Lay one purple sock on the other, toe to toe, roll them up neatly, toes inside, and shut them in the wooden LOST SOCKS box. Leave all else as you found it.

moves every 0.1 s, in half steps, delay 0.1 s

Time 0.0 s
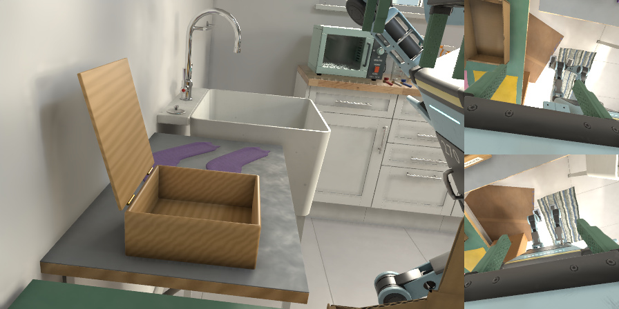C521 R582506473501600500514500599110e599488539 L574515378500600500513500599110e634480335

hold
B504498501
B514493503
B527487505
B539481507
B548476508
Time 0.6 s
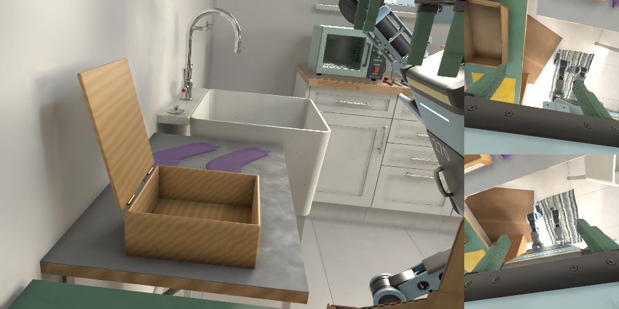C521 R575506476500600501513499599110e593488542 L569515382500600501512499599110e630481339

B552474509
B552475509
B547477509
B538481507
B527487505
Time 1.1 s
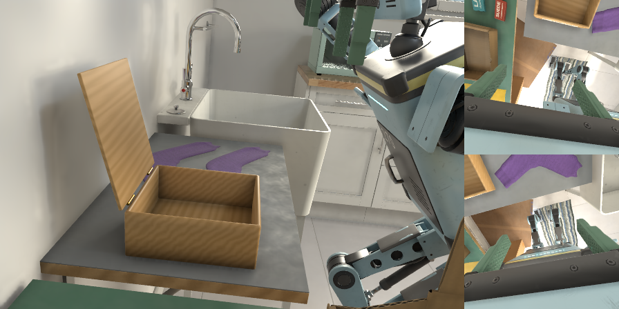C521 R548506491501600500509500600110e565488556 L545515396501600500508500600110e609480354

B514493503
hold
hold
hold
hold
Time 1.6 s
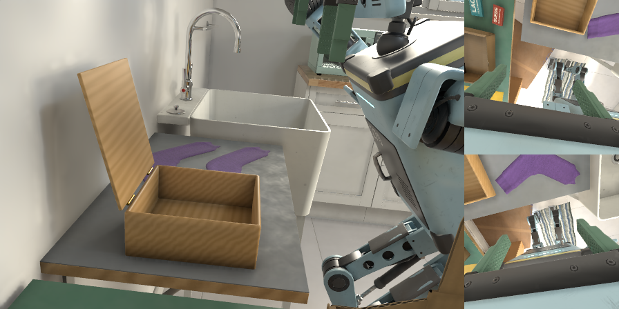C521 R544506492501600500509499600110e557488560 L541515398500600500508500600110e603480358

hold
hold
hold
hold
hold
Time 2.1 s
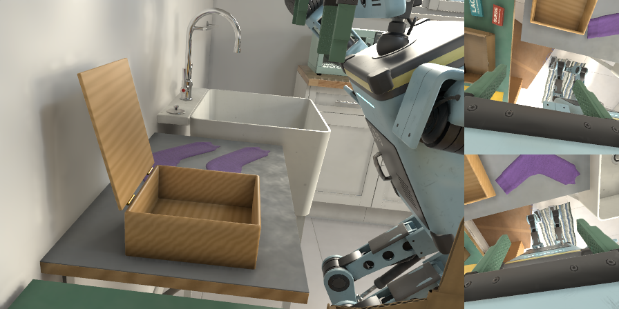C521 R544506493501600500509499600110e557488559 L541515398500600500508500600110e603480358

R494510509 L508516483502500500500
R490522516500502500497 L521534462505500503497
R484534523500504500500 L532552442509498506500
R479540528500506500496 L536562435511498507497
R482536524500506500500 L531556446509498504500
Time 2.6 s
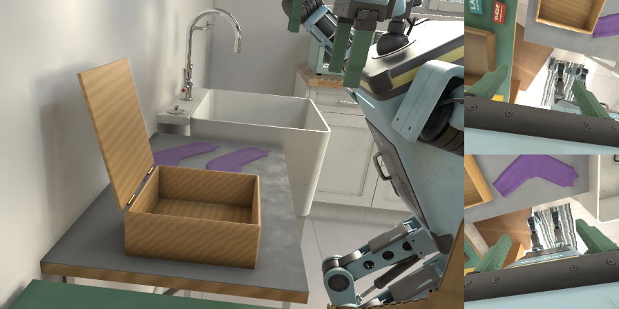C521 R541511497501600500511500599103e556491563 L546523389497600505507495600104e607491349

R485528519 L522544460505498503500e515586456
R488524518500502500500 L520538466503498503500e510578467
R490522518500504500497 L520538468505498503495e512574474
R490522516500504500500 L518540469506498501500e528554484
R489522514500504500500 L517540471504498501500e550524498
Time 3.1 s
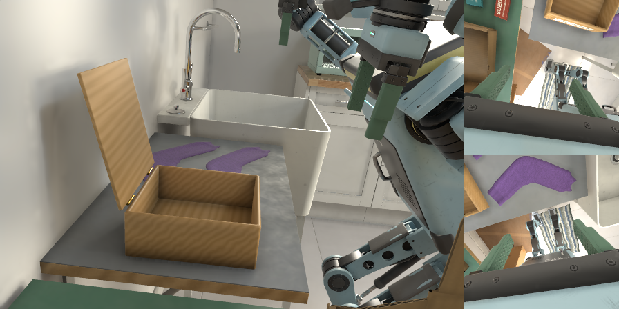C521 R537519502501600500514500599100e554496570 L552536378493599512506488599099e612516336

R488522516500504500500 L517542473503498503500e570500508
R488524518500504500495 L517546473505498503490e578490517
R485532521500506500500 L513566480509496504500e574498518
R479542526500508500496 L506590493509494504491e560506514
R475546529500510500500 L485588527507494504500e516510500
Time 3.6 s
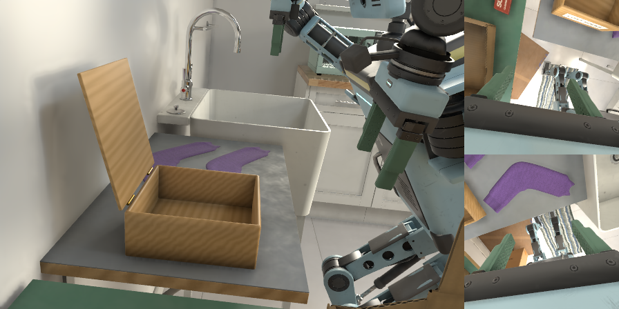C521 R533526507501600500519500598091e554501575 L555551372489598518504482598083e629519338

R474546531502512500494 L467572560504492501493e458510486
R472546530500512500500 L452552581500492498500e412520473
R475546529500512500494 L446538588499494498494e380540469
R478542524500510500500 L450526581
R481536518500508500500 L457518568499496498500
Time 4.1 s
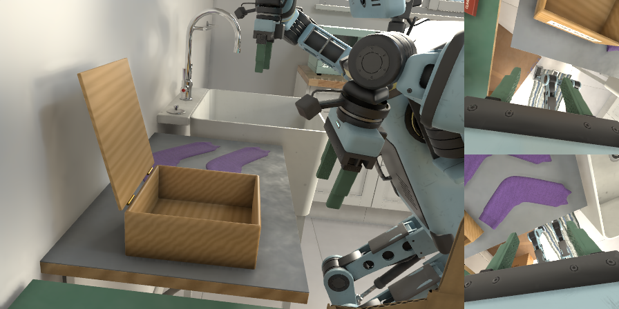C521 R527539515501600500530500595079e554508582 L545567390489597519498480598067e615524334

R483532519500508500494 L460514563499496498495
R481534520500510500500e505512515 L458512566499496498500e356604525
R479536520500512500500 L454512571497496497500e360578545
R476538521500512500493 L448512578497496497495e369548557
R474544523500514500500 L445512586495496497500e378524565
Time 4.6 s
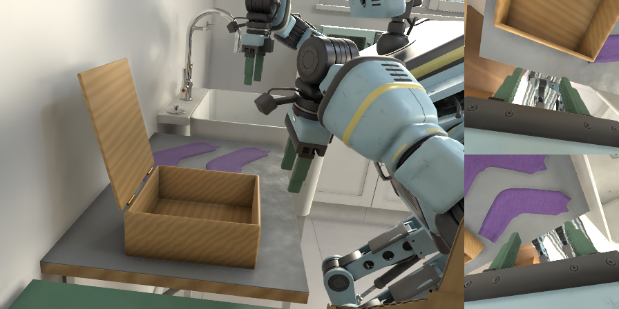C521 R521549520501600500538500592067e554513587 L533570408490598516494483598057e577548338

R474548523500514502493 L440512588495498497496e389500570
R472548524500514502500 L436512589495498497500e403480569
R472548522500516500494 L436514588495496497495e415466572
R471548520500516500500 L434514585495496497500e425466575
R471550518500516500493 L431514584495498497497e429480584
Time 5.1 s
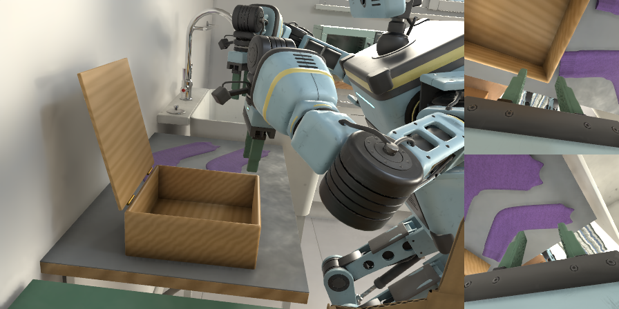C521 R514562526501600500551500586053e555520590 L516574432494599510490490599048e548547357

R469550517500516500500 L429516584495498495500e436478588
R467550517500514502494 L427518581495498495496e443478591
R468548513500514502500 L426518577495498497500
R469550511500514500494 L423524574495498497497
R467548509500512500500 L420528569495498497500
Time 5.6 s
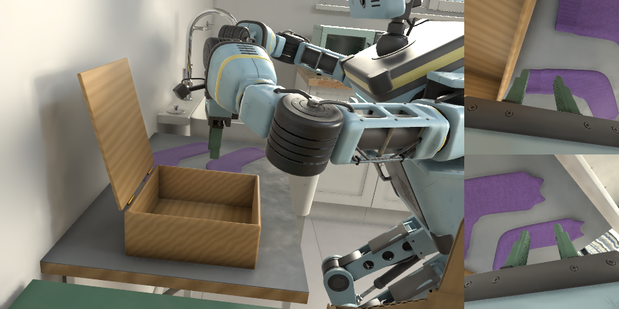C521 R505575530501600500563500578034e553527591 L497578454498600503487497599038e531542382

R470544507502510500500 L425532556496498499500
R476534505502508500500 L441530539498498500500
R485520501500504502500 L460522519
R494510501 L482512508
R498502500500500500497 L496504501502500500497
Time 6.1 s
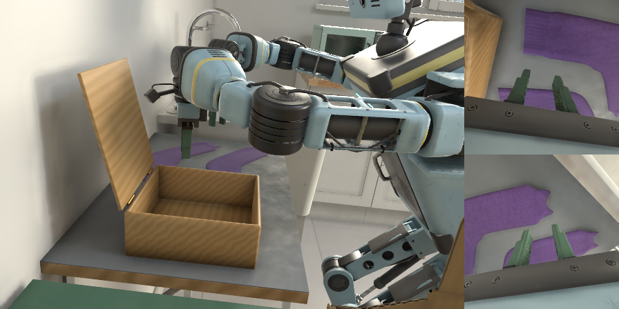C521 R499585532500600500568500573034e551532589 L481584466500600499485501599038e525542403

hold
hold
hold
hold
R496518501500500502500 L491518494
R490540500497500503500 L485536486
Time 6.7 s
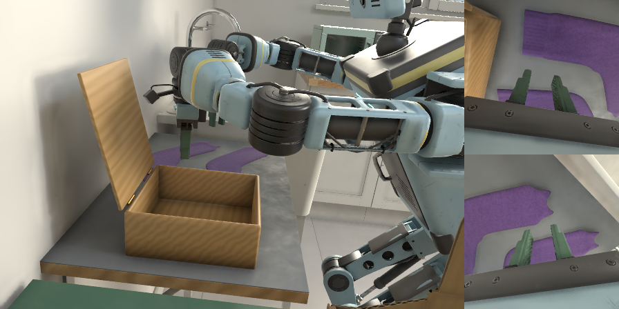C521 R499585531501600500568500573031e551532589 L481584466500600500485500599035e525543403

R486554499495502505500 L483548484
R486556497494502507500 L483552486
R492558498494500507500e504522507 L488556489
R494556499495500505500 L492554492500502500500
R496542499495500503500 L495542495
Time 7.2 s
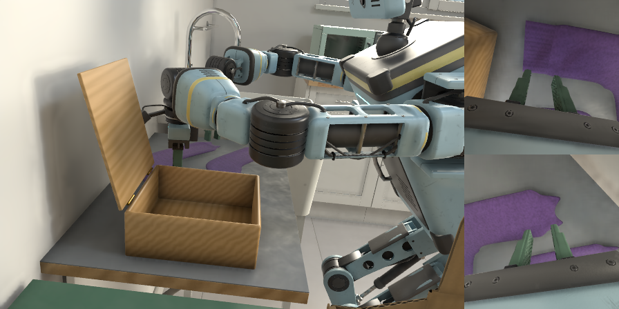C521 R496598531496600496569506572031e551538590 L477597462500600500485500599035e526549402

R498526500 L499526498
R500512500 L500512500
hold
hold
R495508495500502500497 L498508508500500500497
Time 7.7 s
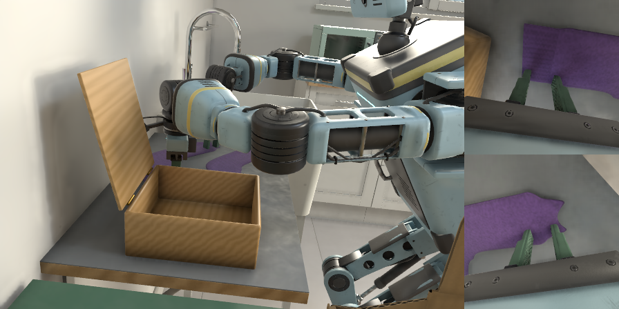C521 R495603531494600494569508572031e551541590 L477602462500600500486500599035e526551402

R490506489498502500490 L498506516500500500490
R487506487498500501490 L497506522500500498490
R486504489498498501490 L496506518500500498490
R490504489500500502491 L499506514502500500490
R493504494500500502494 L498506508500500500492
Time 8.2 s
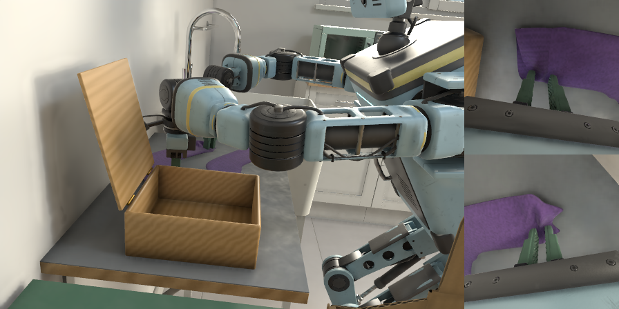C521 R494603529495600494569508572012e550541588 L476602465500600499486501599016e525551406

R495504495498500500495 L499506506500500498493
R497500497498500500500 L499504504500500498495
R496486499 L501488504502500500500
R498468500500498502500 L503468503502498500500
R506446501 L508444502502496500500
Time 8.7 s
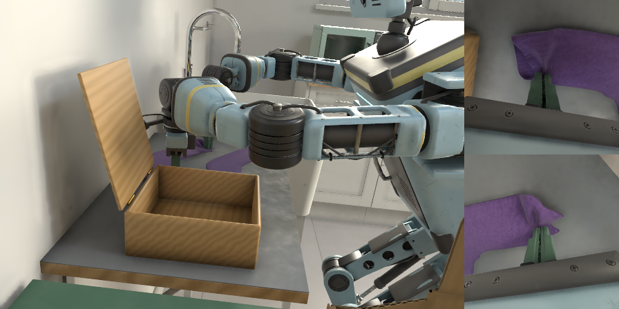C521 R493602528495600494569508572001e549541588 L476601466500600499486501599002e525550407

R512434503500496500500 L516430504500494500500
R517432506500494500500 L525428506500494500500
R523436508500494500500 L533434508500494500500
R529438509500494500500 L541440508500494500500
R533442510500494498500 L547444509500494498500
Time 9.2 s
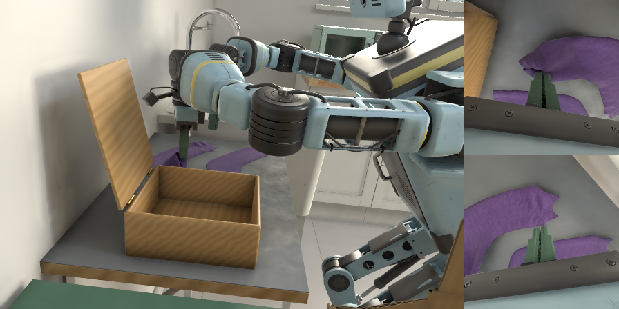C521 R496586529494600493566509575001e552534591 L481584467499600500481500598002e525542404

R534452512 L547454509e503470486
R530464511500498500500 L541466508500498500500e503464488
R519480507 L524482504e501476494
L508496502
L500502500500500498500
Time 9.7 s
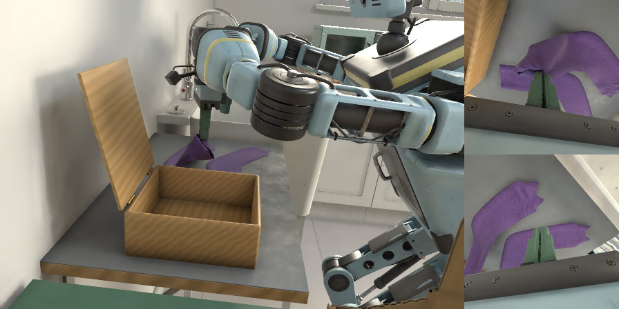C521 R504574532494600493563509577001e556529595 L492573469499600500478500597002e526535401

hold
hold
hold
R517510496e505500505 L515512497
R539522491e511502513 L532526495
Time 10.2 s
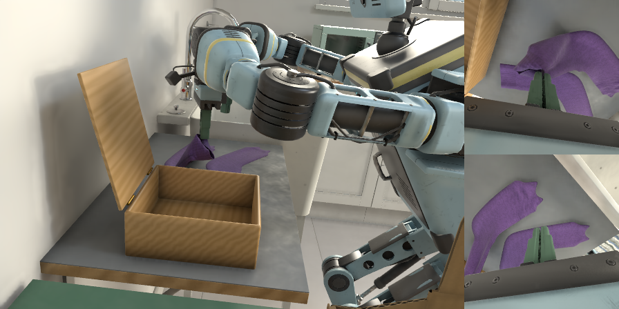C521 R504574532494600493563509577001e556529595 L493574469500600500478500597002e526535401

R559530487e518506521 L549536491
R569536486500500498500 L558542489
R572542482 L562550490
R570544482 L560550490
R568548483500500498500 L558552489
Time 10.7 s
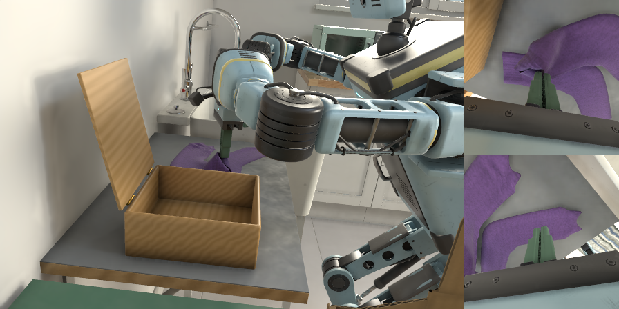C521 R521584528495600494563508577001e560531600 L507585466500600500478500597002e527541393

R565554485 L558552489
R554562488502498499500e501522504 L556554489500498500500
R540566495502498499500e500524500 L552554490e509524480
R518552502502500499500 L539542493
R500532508 L524526495500500498510
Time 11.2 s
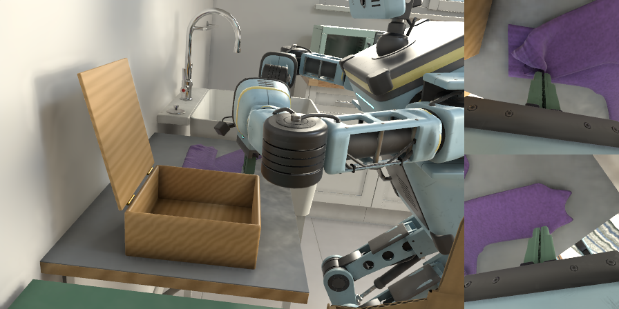C521 R536600525496600496563506577001e561538602 L522600463499600500477500597002e530549387

R497518512500500498500 L513516491500500498504
R505508514500500498517 L506508485500500500517
R509502513500500500500 L504504482
R511500513500500500533 L505504481500500500528
R508500510 L503504486
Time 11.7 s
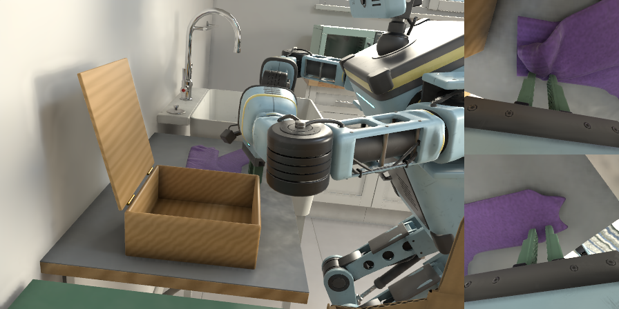C521 R537603528497600496563505577022e563540604 L524602460499600500477500597028e531551383

R504500507500500500509 L502502492499500498508
R501490504 L499490496
R500474502500500500497 L496474499500500500507
R496456507498500501500 L487448503
R492444515 L478430505500500500507
